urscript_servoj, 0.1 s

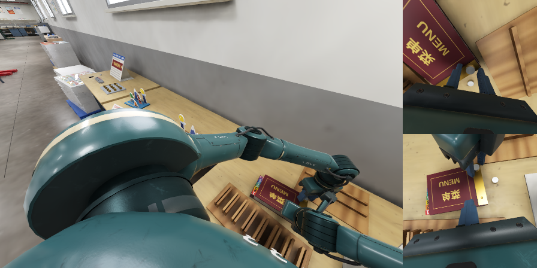R joints 90 3 -126 100 -141 56 -77, 454 58 82, 54 21 -81, 36 -93 0, 0. L joints 68 7 -83 49 -110 78 104, 569 66 49, 1 1 -100, 88 -48 0, 36. Torso joints 483. Base. Head 59 40. Camera 74 73 601, 40 65 -64, 86 -52 0
servoj([1.5659, 0.0560, -2.1905, 1.7443, -2.4578, 0.9747, -1.3379]) # right
rq_move(255) # right
servoj([1.1853, 0.1221, -1.4568, 0.8472, -1.9113, 1.3661, 1.8115]) # left
rq_move(172) # left
set_torso([0.483])
set_base([0.000, 0.000, 0.0000])
set_head([1.0260, 0.7004])

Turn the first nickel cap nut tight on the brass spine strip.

servoj([1.5113, 0.0182, -2.1988, 1.6761, -2.5085, 0.9799, -1.3072]) # right
servoj([1.1687, 0.1273, -1.4200, 0.8559, -1.9404, 1.3740, 2.3036]) # left
set_base([0.000, 0.000, -0.0002])
set_head([1.0245, 0.7001])
